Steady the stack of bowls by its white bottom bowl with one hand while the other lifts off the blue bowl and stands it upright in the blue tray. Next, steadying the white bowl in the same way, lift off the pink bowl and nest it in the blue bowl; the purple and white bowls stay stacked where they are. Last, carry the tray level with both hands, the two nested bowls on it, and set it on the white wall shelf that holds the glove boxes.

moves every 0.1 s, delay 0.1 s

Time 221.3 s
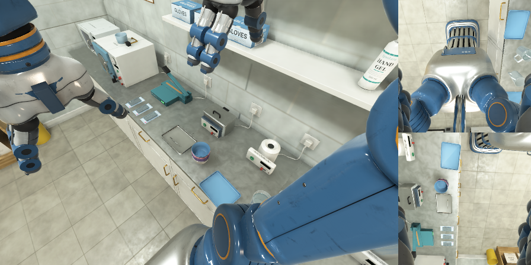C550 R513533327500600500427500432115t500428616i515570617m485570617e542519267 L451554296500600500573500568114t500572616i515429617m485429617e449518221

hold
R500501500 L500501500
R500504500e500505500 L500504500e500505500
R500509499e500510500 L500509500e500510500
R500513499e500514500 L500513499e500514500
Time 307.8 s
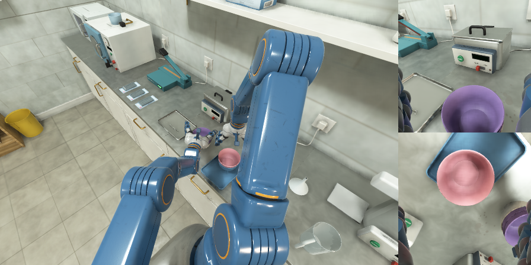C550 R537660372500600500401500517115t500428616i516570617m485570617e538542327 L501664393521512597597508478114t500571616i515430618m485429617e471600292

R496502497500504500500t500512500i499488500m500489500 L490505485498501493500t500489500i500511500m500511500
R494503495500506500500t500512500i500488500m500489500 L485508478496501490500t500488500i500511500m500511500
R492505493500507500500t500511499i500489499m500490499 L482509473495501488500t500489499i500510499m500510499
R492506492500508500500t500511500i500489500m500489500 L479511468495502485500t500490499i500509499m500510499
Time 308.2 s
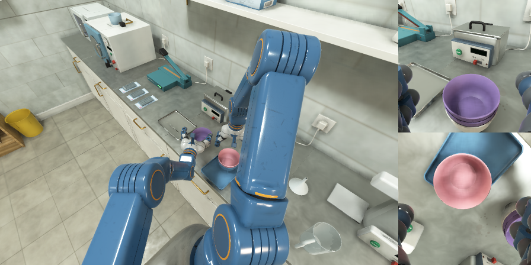C550 R535661370500600500403500523097t500439616i515558618m485559618e537542327 L496667386523514596597496477098t500561617i515440618m485440618e466596292

R491506492500509500500t500511500i500488500m500489500 L477513465494502484500t500489499i500510499m500510499e470494500
R490507492500509500500t500512500i500488500m500488500 L476513464494502483500t500488500i500511500m500511500
R490507492500509500500t500511500i500488500m500489500 L476513464494502483500t500488500i500512500m500512500
R490507491500509500500t500511500i500488500m500489500 L478514466494502484500t500488500i500512500m500512500
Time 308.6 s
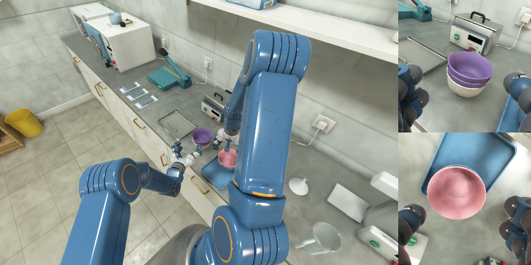C550 R531665367500600500407500536072t500452616i515546617m485547618e533543328 L485672370529516594592470476074t500549616i515452617m485452617e452593292

R490506491500509500500t500512500i500488500m500488500 L480514467494502484500t500488500i500512500m500512500e469507495
R491506492500509500500t500512500i500488500m500488500 L482515470494502483500t500494500i500506500m500506500e471509494
R491507492500509500500t500513500i500488500m500487500 L485516473494502483500t500496499i500503499e474514494
R490507492500509500500t500503499i500498499m500498499 L490516476494502484500t500498500i500502500m500502500
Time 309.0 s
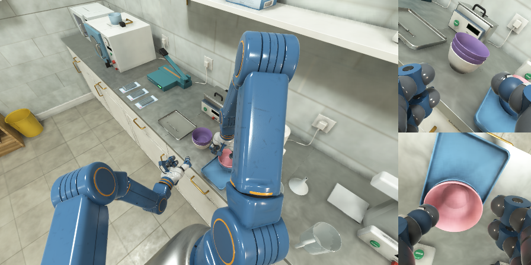C550 R527668363500600500413500549046t500465616i515533618m485535618e529543329 L477679356536517592581446478052t500538616i515462618m485463618e438596290

R490507492500510500500t500508497i500494498m500494498 L493517479494502484500i500501500
R490506491500510500500t500504500i500496500m500495500 L496517482494502483500t500495499i500505499m500505499
R491507491500509500500t500505499i500497499m500496499 L498518484494502484500t500498500i500502500m500502500
R491508492500509500500t500508497i500493498m500493498 L498518485494502484500t500498500m500502500
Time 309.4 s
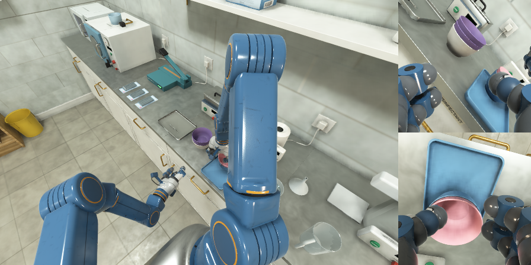C550 R522671359500600500421500561033t500472615i515527617m485528617e525544331 L474686347543515589564425482047t500535615i515465617m485465617e429604287

R491509493500509500500t500501500i500499500m500498500 L498518485494502484500t500494499i500505499m500505499
R492515493500508500500t500502500i500498500m500497500 L498518485494502484500t500500501i500501500m500501500e492521493
R493521494500507500500t500497502i500501501m500501501 L499518484493502484500t500496499i500504499m500504499
R496525496500505500500t500501500i500499500m500499500 L499518485494502484500t500502501i500500501m500500501
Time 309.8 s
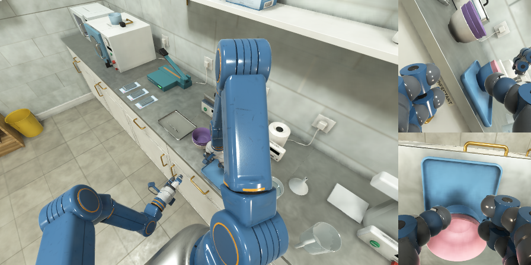C550 R518677356500600500430500571027t500475615i515525616m485525617e520548333 L473695341549512586543410488041t500532616i515467617m485468617e424614284

R500526499t500498501i500501501m500501501 L498518485494502484500
R501526501 L498517485494502484500
R502525501 L499517485494502485500
R502522501 L499515487495501487500t500501500
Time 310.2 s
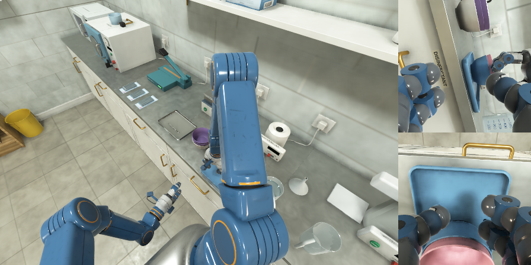C550 R518689356501600500432501573029t500474615i515525617m485526617e518557340 L473703334554507584519402497043t500533616i515467618m485468618e420624279

R501517501 L499512490496501489500
R501512500 L499508493497501492500
R501509500 L500505495498501495500
L500503497
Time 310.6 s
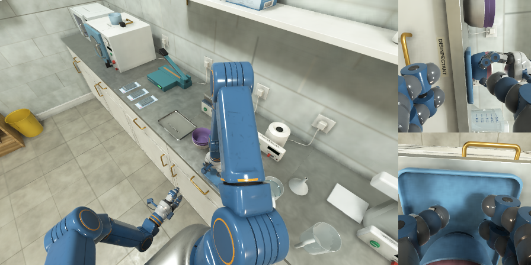C550 R518696356501600500432501573030t500473616i515525617m485526618e519565344 L472708330556504583504400502043t500534616i515467618m485468618e419632276

L500501499500500499500
hold
hold
R500507500
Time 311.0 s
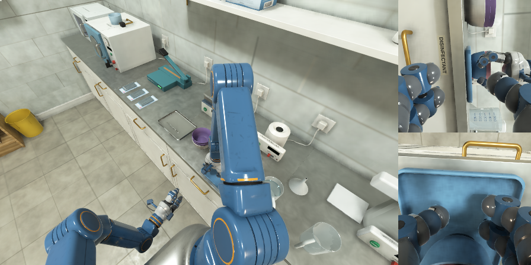C550 R518697356501600500432500573030t500473616i515525617m485526618e519566345 L472708330556503583502400502043t500534616i515467618m485468618e419633275

R500514500
R500514500
R500510499
R496505497
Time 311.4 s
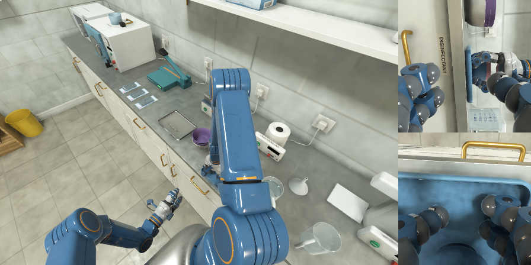C550 R518702356501600500432501573030t500473616i515525617m485526618e518570346 L472708329556503583502400502043t500534616i515467618m485468618e419633275

R490501495
R484499492
R479499490
R475500487
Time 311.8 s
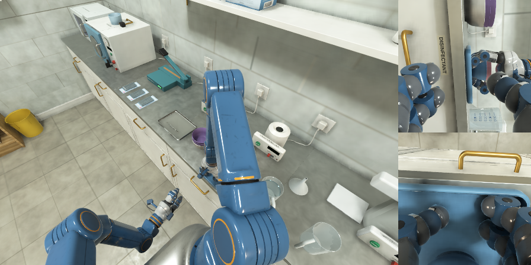C550 R513703354500600500432501573030t500473616i515525617m485526618e514571347 L472708330556503583502400502043t500534616i515467618m485468618e419633275

R472500486
R474500487
R478500490
R484500492i501500500
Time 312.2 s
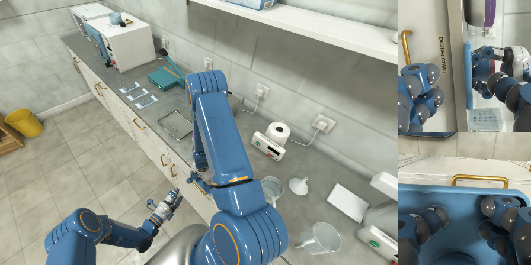C550 R502703348501600500432500573030t500473616i515525617m485526618e504571345 L472708330556503583502400502043t500534616i515467618m485468618e419633275

R490498494
R497493497
R504487498500500501500i501501500
R510485495503500503500
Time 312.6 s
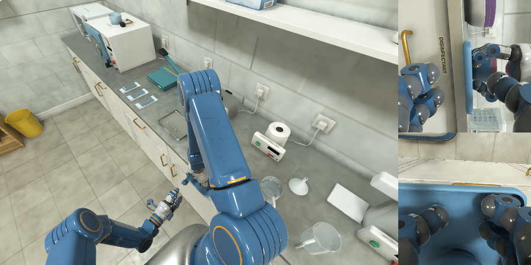C550 R498701346500600500432500573030t500473616i515525617m485526618e499570343 L472708330556503583502400502043t500534616i515467618m485468618e419633275

R515487491505500505500 L502500500
R517493488508500507500 L507500504
R518499486510500509500 L513500509
R518502484511500511500i500499500 L519501514e516502508
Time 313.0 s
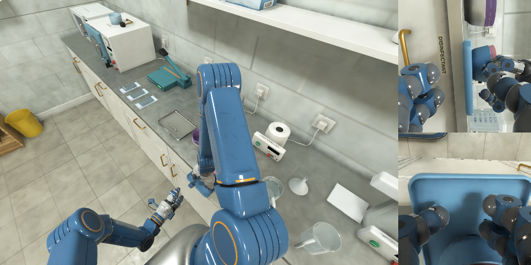C550 R505696342492599510433487573030t500473616i516526617m485526618e511565344 L474708331556503583502400502043t500534616i515467618m485468618e420633276

R518502484511500511500 L523501517
R516501486510500509500 L526501518
R512500488508500508500 L526500518
R509501491506500506500 L523501516
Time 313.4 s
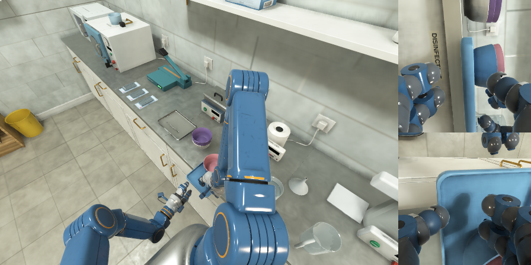C550 R512697335478594525436467569030t500473616i516525617m485526618e529572347 L484709339556503583502400502043t500534616i515467618m485468618e427635279

R507501494504500504500 L518501513
R504500497502500502500 L513500508
R501500499 L507500505
L503500502
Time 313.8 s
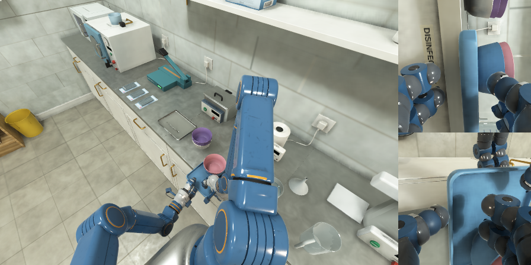C550 R514697333473591530438460567030t500473616i516525617m485526618e537577348 L492709344556503583502400502043t500534616i515467618m485468618e433637280

hold
hold
hold
R502503499500499500500t500502500i500497500m500497500 L501499500t500497500i500503500m500504500
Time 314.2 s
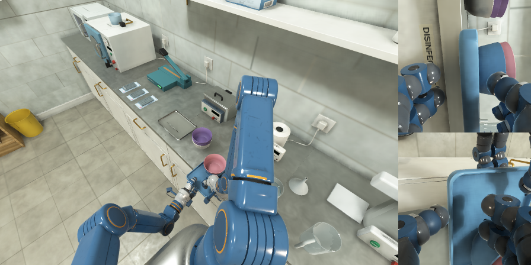C550 R514697333473592530438460567030t500473616i516525617m485526618e537577348 L492709344556503583502400502043t500534616i515467618m485468618e434637280

R503508498t500502499i500498499m500498499 L503500501500499500500t500495500i500506500m500506500
R502512499500499500500t500507497i500494498m500494498 L505500501t500495500m500506500
R502513499t500501500i500499500m500498500e505515503 L505500501t500494500i500506500m500506500
R501510500t500505498i500496498m500495498 L504500501500499500500t500494500i500506500m500506500
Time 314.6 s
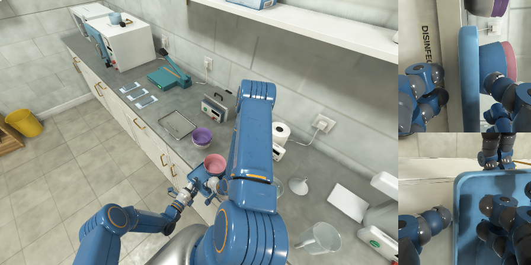C550 R515701333472592529437460566023t500477614i516522616m485523617e538580349 L494709344556503583502400502034t500529616i515472618m485473618e435638280

R500506499t500499502i500501501m500500501 Lt500494500i500506500m500506500
Rt500501500i500499500m500499500 Lt500494500i500506500m500507500
R500501500t500498501i500502501m500502501 L500499500t500494499i500506499m500507499
Rt500499501 Lt500494499i500506499m500507499
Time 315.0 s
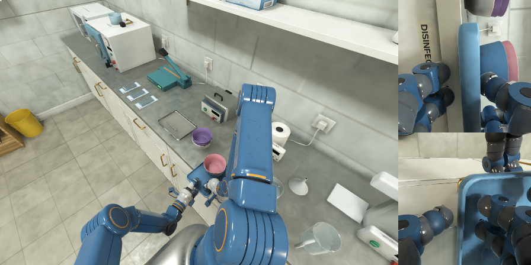C550 R515704333472592529437460566021t500477615i516521617m485521617e539584349 L495709345555503584502400502022t500523616i515478618m485479618e436638280

Lt500495500i500506500m500507500
Lt500496500i500505500m500506500
Rt500503500i500498500m500497500 Lt500496500i500505500m500507502
R500499500t500505500i500496500m500496500 Lt500495500i500507502m500508501
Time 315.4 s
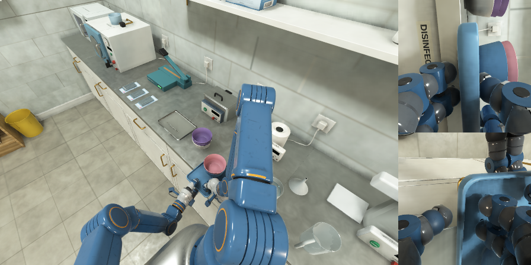C550 R515704333472592529437460566023t500476616i516522617m485522617e539584349 L495709345555503584502400503010t500517616i515484618m485486618e436638280

Rt500505500m500495500 Lt500495500i500507502m500507500
Rt500505500i500496500m500495500 Lt500495500i500508500m500505499
Rt500505500i500496500m500495500 Lt500497500m500501499
Rt500505500i500496500m500495500 Lt500496497i500505497m500506497
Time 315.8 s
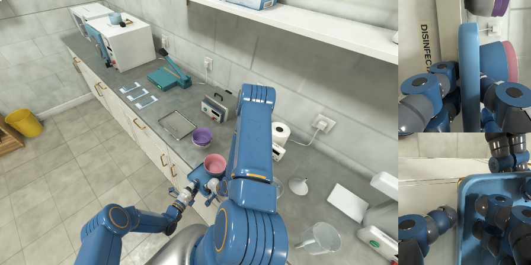C550 R515704333472592529437460566014t500482616i516519617m485518617e539584349 L495709345555503584502400503002t500513617i515489621m485489621e436638280

Rt500505500i500496500m500494502 Lt500489493i500510494m500512494
Rt500503500i500496501m500493503 L501499500500500500500t500484487i500516490m500517490
R500499499t500499500i500494503m500492501 Lt500484487i500515490m500517490
Ri500494503 Lm499516490
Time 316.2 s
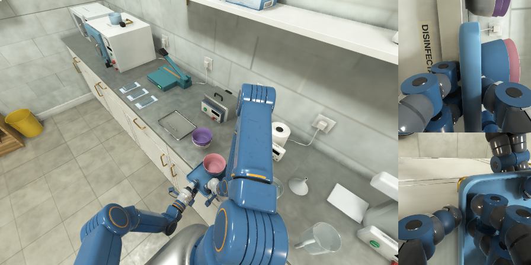C550 R515704333472592529437460566006t500486616i516515618m485513621e539584349 L495709345555504584503400503000t500512615i515491619m485492620e436638280

Ri500492500m500494498 L500499499t500485489m499515491
R500500500m500499500
Rt500509495i500492495m500494497 Li500513492
Rt500515490i500489492m500488493
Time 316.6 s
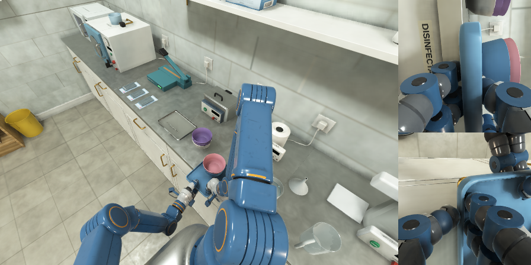C550 R515704333472592529437460566003t500484616i516509620m485510620e539584349 L495710344555504583503400503000t500512615i515491619m485492620e436638280

Rt500518487i500486490m500484490
Rm500485491 L500499500
Rt500516489i499487491
R500498499 L500498500
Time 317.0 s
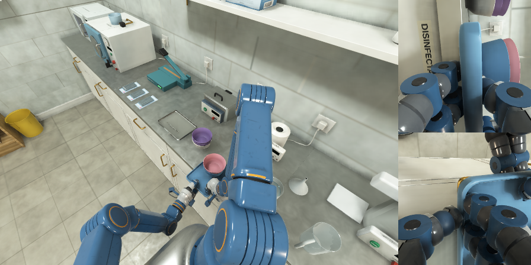C550 R515704333473592529437460566000t500487615i516507618m485507619e539584349 L495709345555504583503400503000t500512615i515491619m485492620e436638280

R500494499e502494499 L500493500e501495500
R501488500e502488500 L500487500e502489500
R501482500e502483500 L500482500e501484499
R500478499e502479499 L500478499e500481499
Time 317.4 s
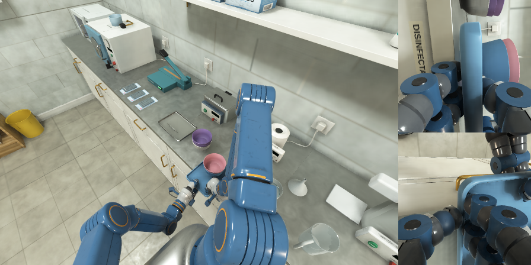C550 R515703333473592529437460566000t500487615i515507618m485507619e539585349 L495709345555505583503400503000t500512615i515491619m485492620e436638281

R500474499e502474499 L499474499e498477500
R500473499e501473498 L499473500e498476501
R501477499e501477499 L500476500e499480500
R501479500e502480499 L500479500e500482499
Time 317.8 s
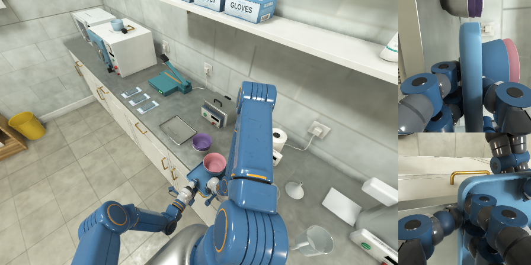C550 R515702333473592529436460566000t500487615i515507618m485507619e539583349 L495707345555505583503400504000t500512615i515491619m485492620e435637281

R500481500e502481500 L500481500e501483499
R500482499e502483500 L499482500e501484499
R500480499e502481500 L499480499e500483499
R501478499e502479500 L500478500e499482499
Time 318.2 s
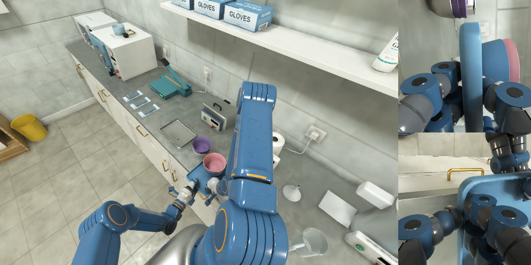C550 R515702333473592529437460566000t500487615i515507618m485507619e539583349 L495707345555505583503400504000t500512615i515491619m485492620e435637281

R501479500e502479500 L500478500e500482499
R500480499e501480500 L500479500e500482499
R500480499e501481500 L500480500e500482499
R501481499e502481500 L500481499e501483499
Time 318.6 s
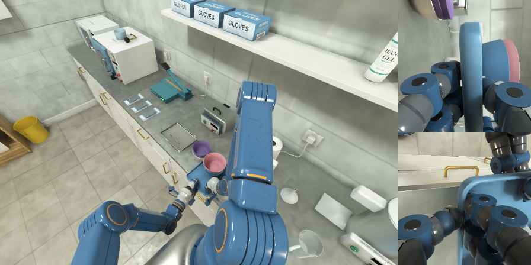C550 R515702333473592529437460566000t500487615i515508618m485507619e539583349 L495707345555505583503400503000t500512615i515491619m485492620e435637281

R501480500e502481500 L499480499e501483499
R500480500i500488492e502480500 L500479500e500482499
R500480499e502481500 L500479500e500483499
R500481499e502482500 L500481499e501484498
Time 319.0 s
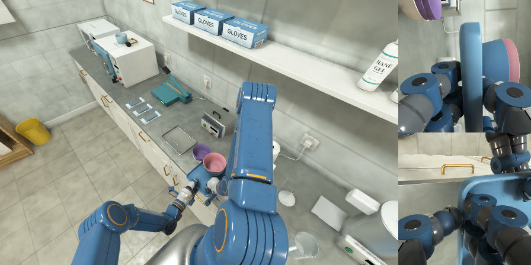C550 R515702333473592529436460566000t500487615i516508618m485507619e539583349 L495707345555505583503400503000t500512615i515491619m485492620e435637281

R501485499e501486501 L500485499e503487497
R501491500e501492501 L500491500e503493498
L500496500
hold
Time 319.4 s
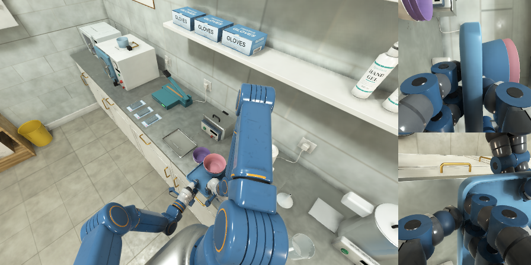C550 R515704333473592529436460566000t500487615i516508618m485507619e539584349 L495709345555505583503400503000t500512615i515491619m485492620e436637281

R500498499
hold
hold
R503494502 L503494502
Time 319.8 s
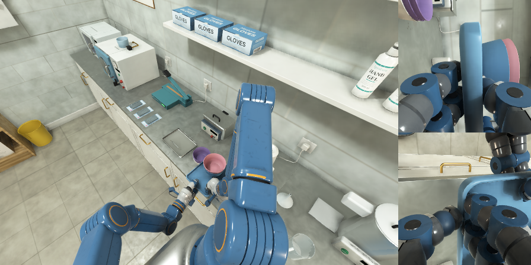C550 R515703333473592529437460566000t500487615i516508618m485508619e539584349 L495709345555505583503400503000t500512615i515491619m485492620e436637281

R507489506 L506489505
R509485508 L508485508
R510483508 L509482509
R511480509 L510480510
